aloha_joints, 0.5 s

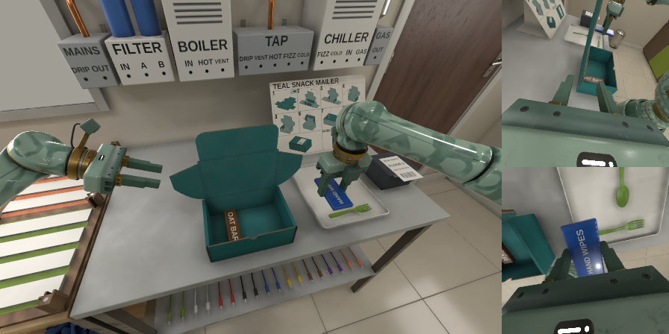R joints 71 60 -61 109 118 -120 86, 472 -323 905, 2 -1 -100, 0 -100 1, 54. L joints 72 44 -59 84 -77 77 -86, 554 117 984, -2 -89 -45, -100 0 4, 44. Torso joints 273. Base. Head -14 42. Camera 173 -21 1315, 72 -18 -67, -24 -97 0
[1.253, 0.767, -1.036, 1.473, -1.339, 1.345, -1.507, 0.40, 1.243, 1.056, -1.057, 1.905, 2.064, -2.101, 1.492, 0.49, 0.273, 0.000, 0.000, 0.000, -0.243, 0.735]

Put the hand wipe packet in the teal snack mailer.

[1.255, 0.768, -1.036, 1.475, -1.340, 1.345, -1.505, 0.40, 1.363, 0.734, -1.202, 1.901, 2.090, -2.186, 1.861, 0.44, 0.273, 0.000, 0.000, 0.000, -0.242, 0.734]
